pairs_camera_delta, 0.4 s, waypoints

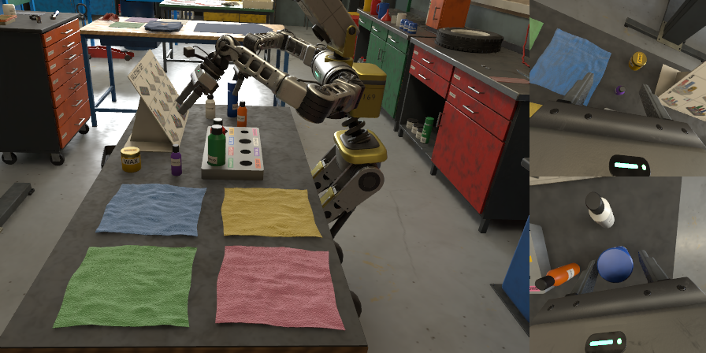R -130 -364 1866, -38 85 36, -22 -46 86, 70. L -238 -206 1273, -67 72 21, -23 -46 86, 82. Base. Camera 1474, 6 -89 -46

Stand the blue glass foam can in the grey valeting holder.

R: position x=-9 y=+21 z=+8 rotation rx=-0.1 ry=-0.1 rz=+0.1 | L: position x=+0 y=+0 z=+0 | base forward=+0 left=+0 turn_left=+0.0
